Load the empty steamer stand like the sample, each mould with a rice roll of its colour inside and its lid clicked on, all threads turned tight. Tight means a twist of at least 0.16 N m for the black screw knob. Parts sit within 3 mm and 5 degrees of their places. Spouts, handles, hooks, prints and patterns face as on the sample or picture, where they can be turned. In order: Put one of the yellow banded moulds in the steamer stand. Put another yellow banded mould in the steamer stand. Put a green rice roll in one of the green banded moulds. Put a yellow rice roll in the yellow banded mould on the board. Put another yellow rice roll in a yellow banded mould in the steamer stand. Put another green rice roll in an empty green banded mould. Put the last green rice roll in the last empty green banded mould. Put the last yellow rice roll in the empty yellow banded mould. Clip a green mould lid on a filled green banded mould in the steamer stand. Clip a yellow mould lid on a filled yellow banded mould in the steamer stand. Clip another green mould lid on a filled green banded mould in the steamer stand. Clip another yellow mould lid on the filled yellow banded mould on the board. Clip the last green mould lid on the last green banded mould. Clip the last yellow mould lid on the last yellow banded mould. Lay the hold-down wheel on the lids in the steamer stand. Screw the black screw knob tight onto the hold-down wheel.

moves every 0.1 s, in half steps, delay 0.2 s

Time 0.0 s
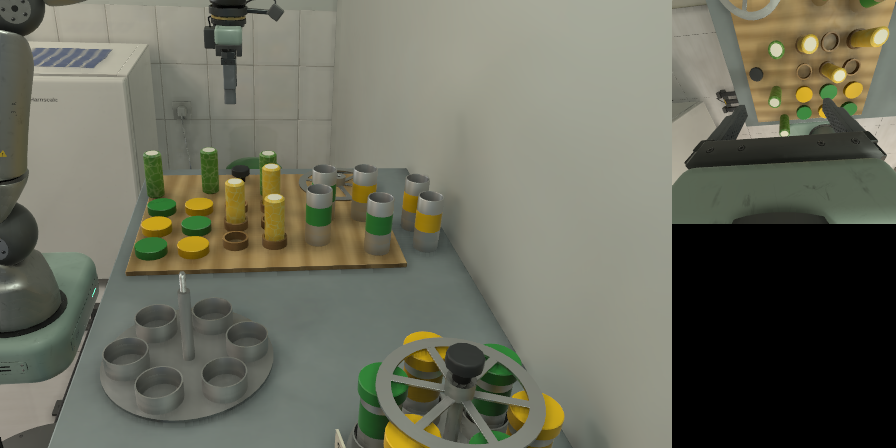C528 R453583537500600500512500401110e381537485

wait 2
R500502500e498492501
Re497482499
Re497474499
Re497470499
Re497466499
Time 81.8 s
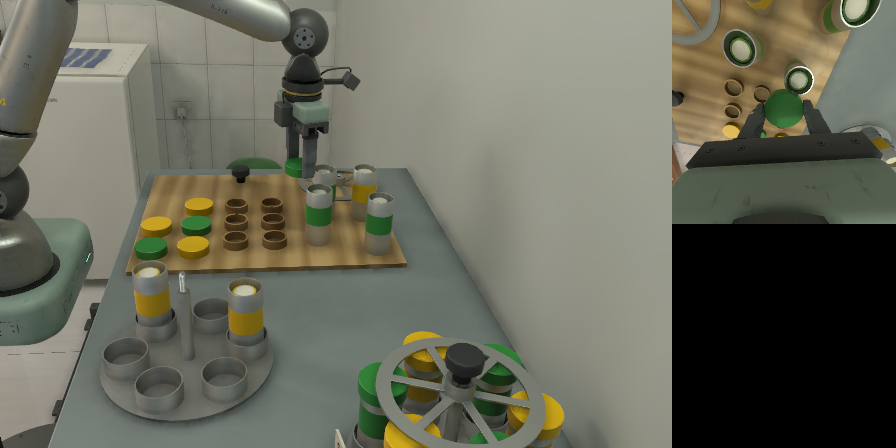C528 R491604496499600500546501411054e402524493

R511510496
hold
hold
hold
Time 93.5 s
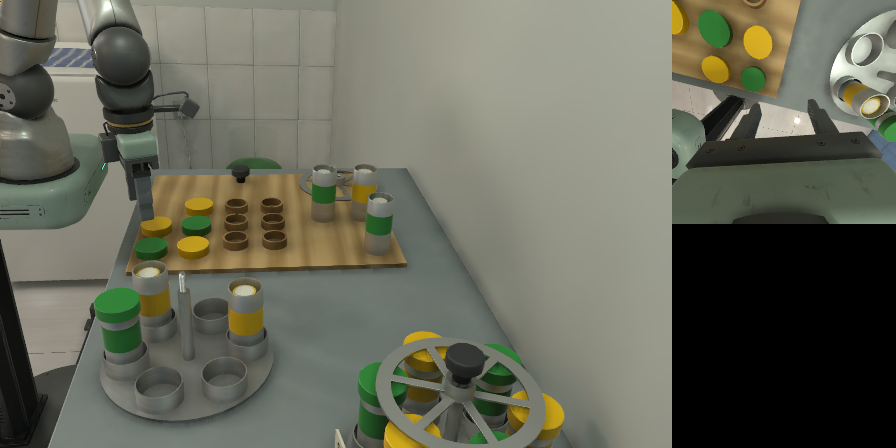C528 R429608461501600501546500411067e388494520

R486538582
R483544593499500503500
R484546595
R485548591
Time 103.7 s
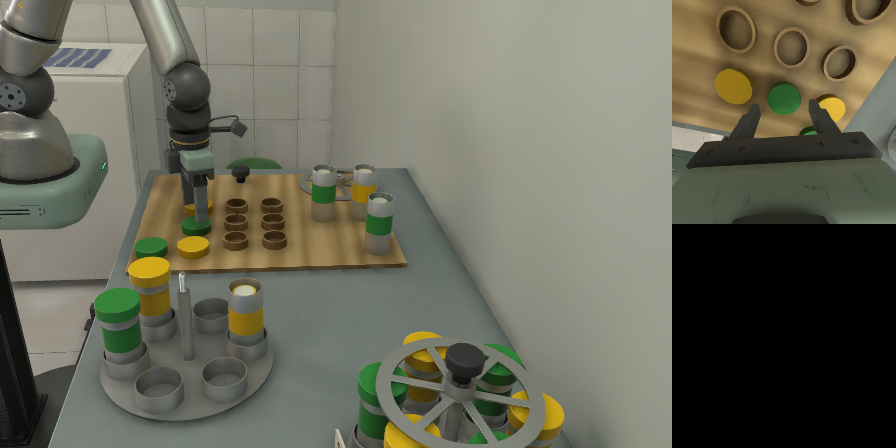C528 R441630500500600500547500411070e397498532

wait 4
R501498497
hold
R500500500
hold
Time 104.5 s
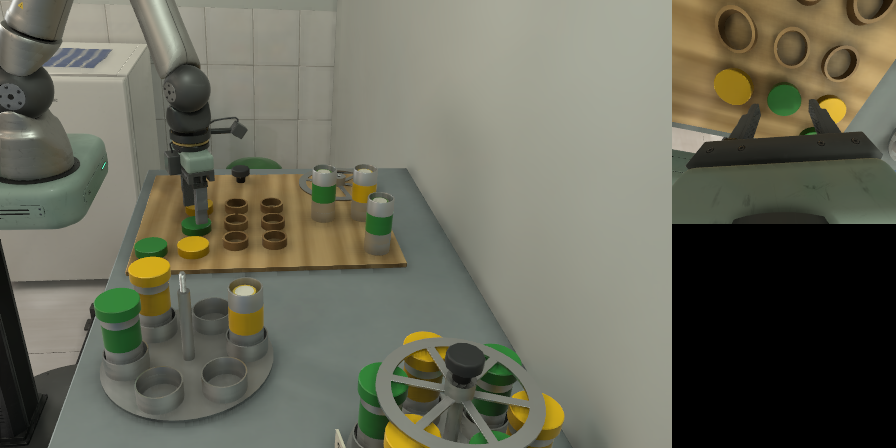C528 R441630500500600500547500411070e398498532

hold
R500510500
R500520500
R500530500
R500534500e530516497
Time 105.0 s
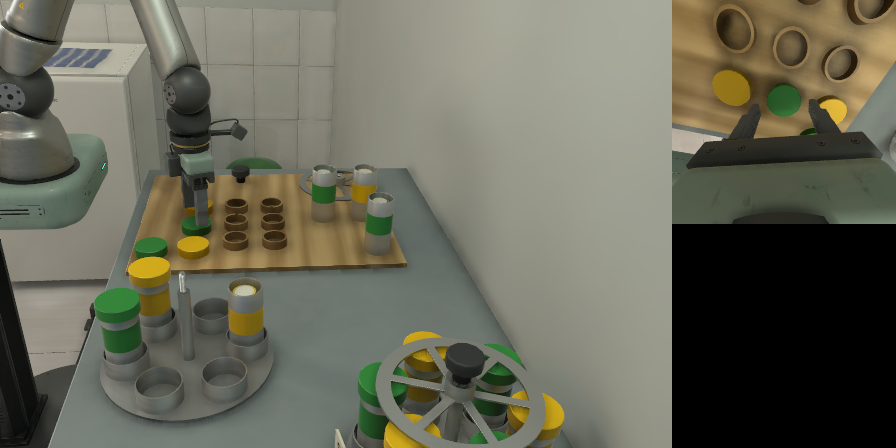C528 R441631500500600500546500411070e399498532

R500526500e523514499
R501514502e512508498
R498506501e504502499
R500502500
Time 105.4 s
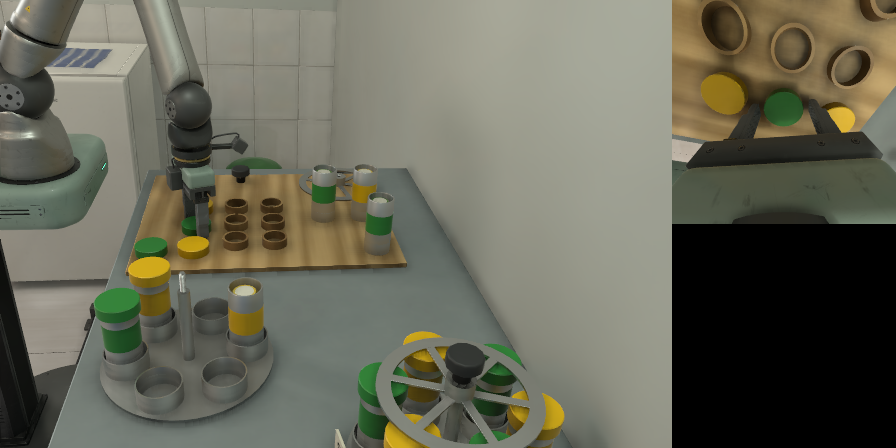C528 R441637500500600500547500411070e404501531

hold
R500500500500500500460
R500500500500500500460
R500500500500500500460
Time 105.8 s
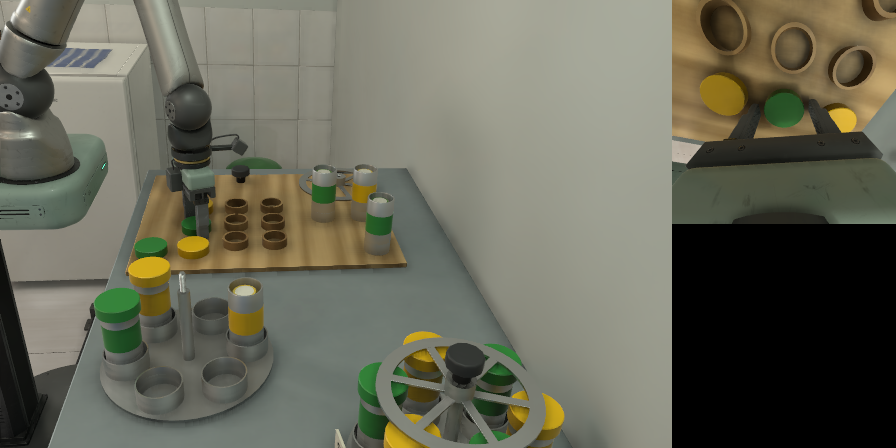C528 R441638500500600500547500411070e405502531

R500500500500500500490
R500496500500500500490
R503484501500500500490
R509468503
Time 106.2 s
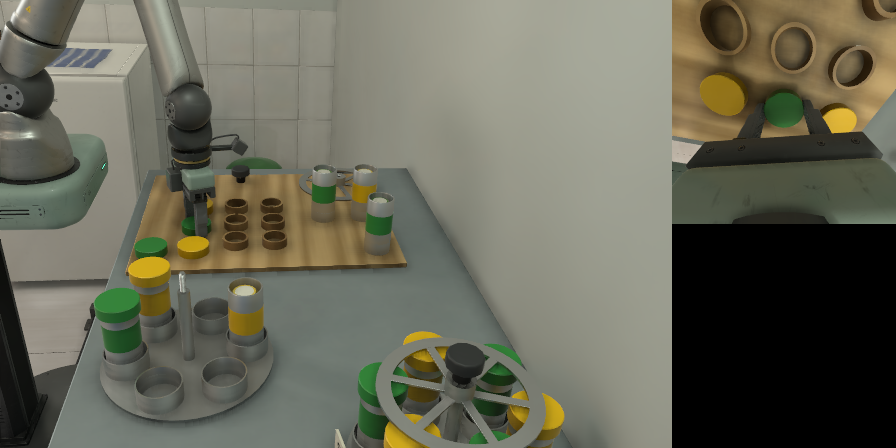C528 R441638500500600500546500411054e405502531

R530454509
R551444515
R569442520
R581444525
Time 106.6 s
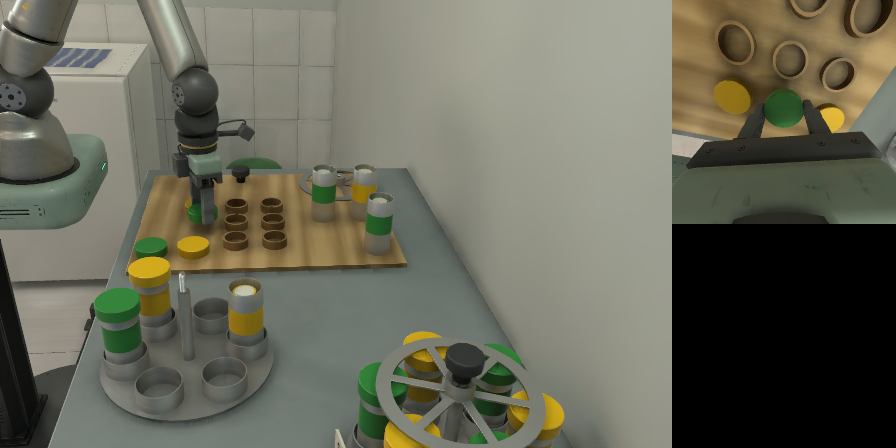C528 R446630502500600500546500411054e401500533

R588450527
R590452526
R590454526
R593456527e536522520
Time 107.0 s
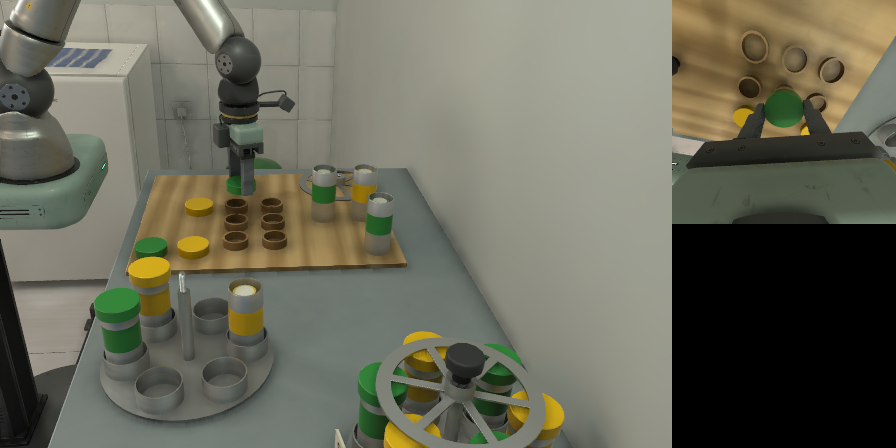C528 R464617507500600500546500411054e401500538

R593460527e540528521
R593462527e542532514
R588468525e545534509
R579480523e544536507
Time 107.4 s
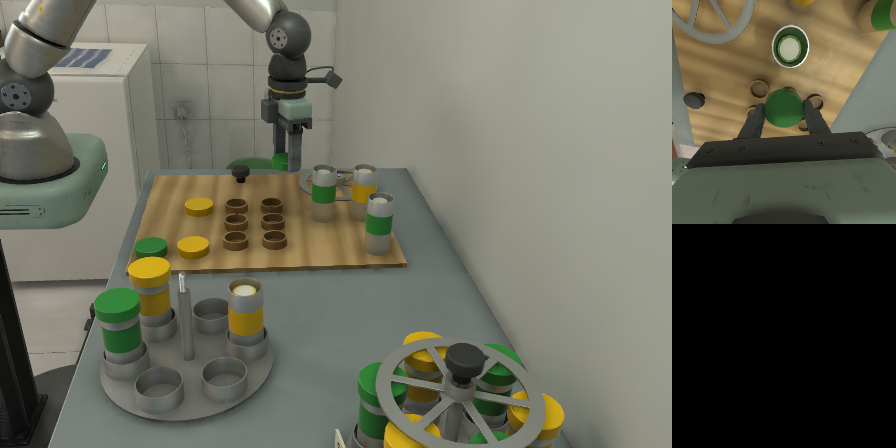C528 R485607513499600500546500411054e409505542

R554498517e535530504
R526512509e520518502
R509510503
hold
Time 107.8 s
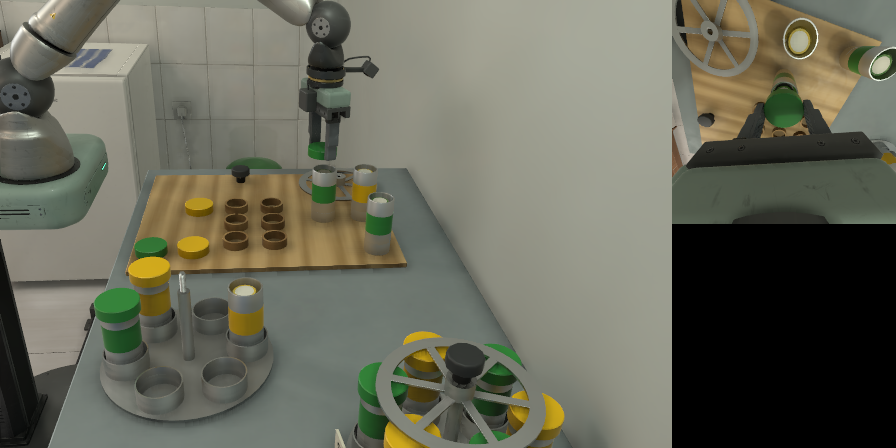C528 R499605518499600500546500411054e419513544

hold
hold
R500514500
R500528500502500499500
R500532500
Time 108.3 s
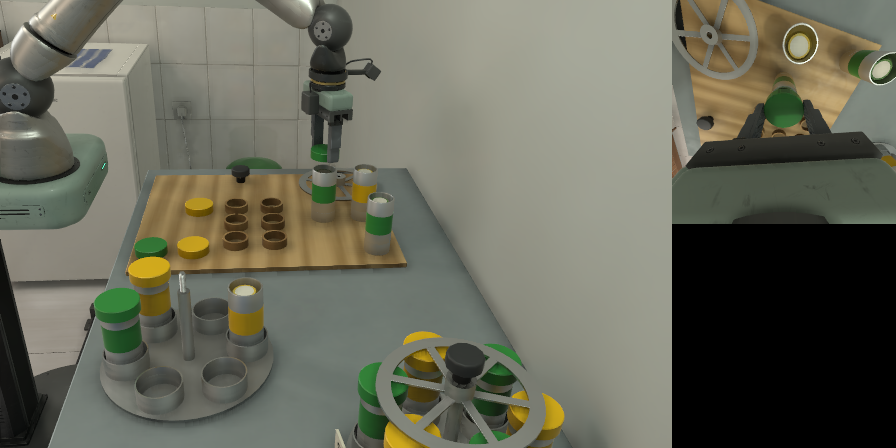C528 R500605518500600500546500411054e420514544

R501526497
R500522500
R500520500
R500520500
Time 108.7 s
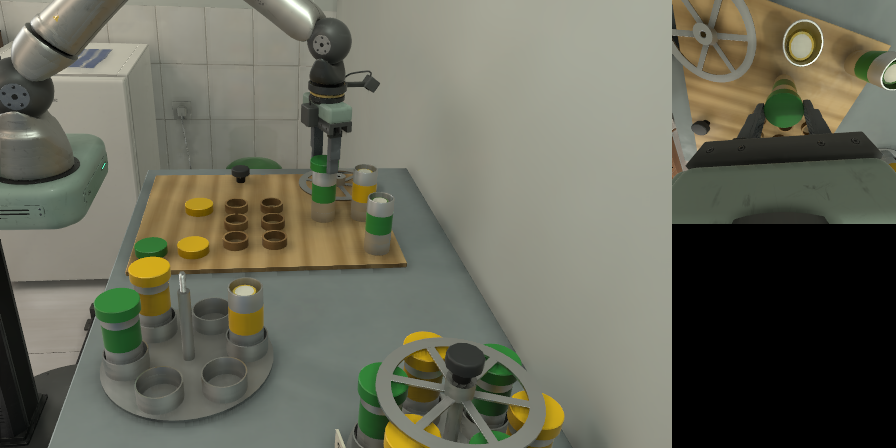C528 R500611518500600501546501411054e422516543

R500520500
R500522500
R500528500
R498530501
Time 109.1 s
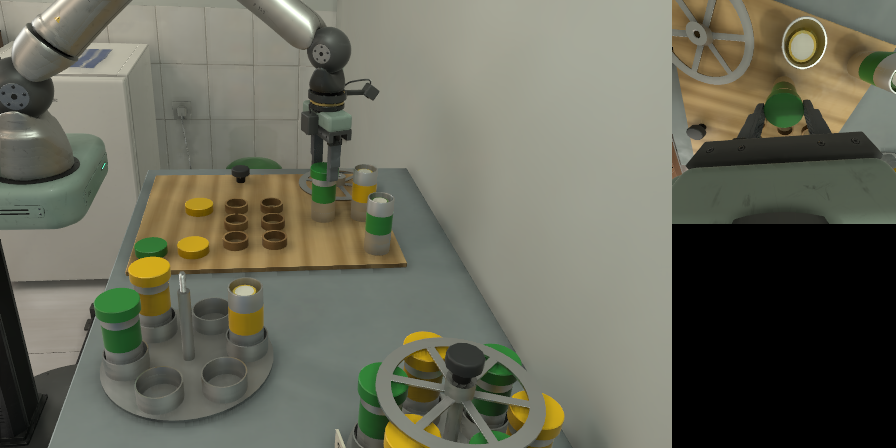C528 R500615518500600501546500411054e423517543

R498526501
R498516501
R498502501
R497488499
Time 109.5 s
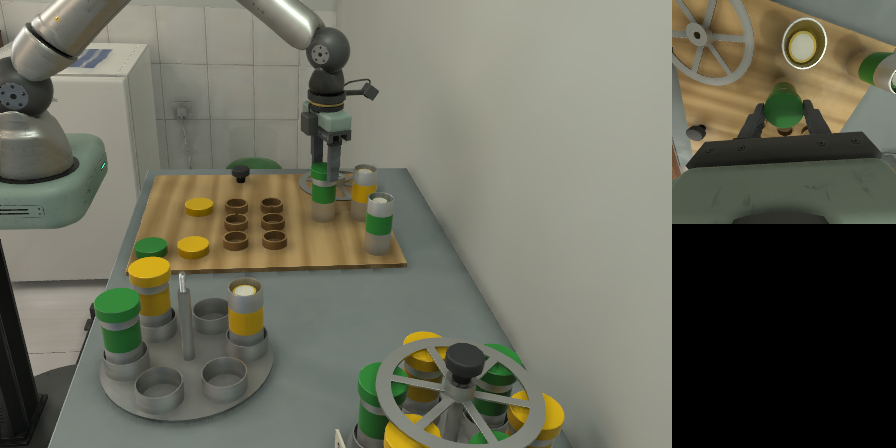C528 R500615518501600501546500411054e423516543

R497478499
R500480500
hold
hold
